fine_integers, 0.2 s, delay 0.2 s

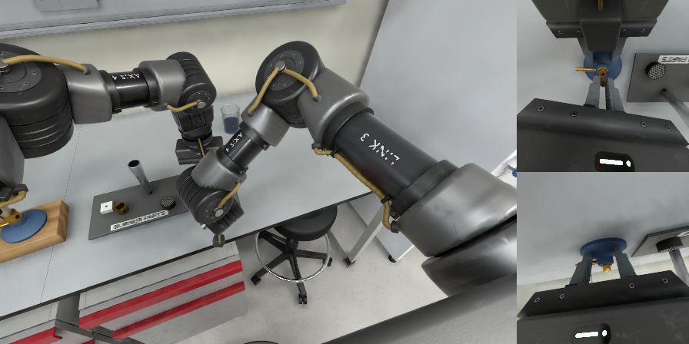R 548 -5 26, 71 7 -70, -9 100 0, 40. L 581 -2 92, 1 0 -100, 15 99 0, 11. Camera 126 -21 576, 65 -18 -73, -27 -96 0
54793,-480,2609,-1105,23482,468,4041,58059,-157,9207,2371,31275,40,1135

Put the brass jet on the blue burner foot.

54891,-572,2397,-1116,23515,383,4040,58088,-224,8418,228,31379,22,9
